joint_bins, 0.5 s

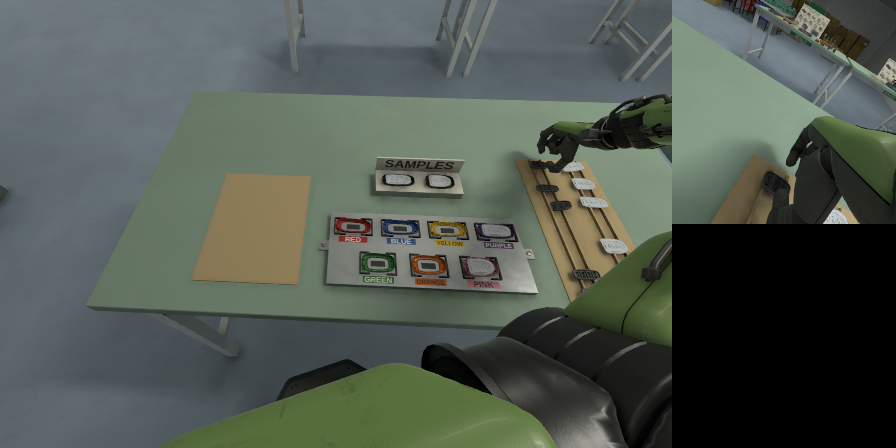R joints -56 109 60 22 127, 460 -654 24, 3 8 -100, 95 -32 0, 18, tips 17 24 107, 17 71 108, 6 43 74, -10 40 66. Torso joints 581. Base. Camera 117 -21 540, 52 -16 -84, -29 -96 0

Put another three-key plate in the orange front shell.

119 133 138 103 131 47 128 128 128 128 128 128 128 128 128 128 128 128 128 128 128 128
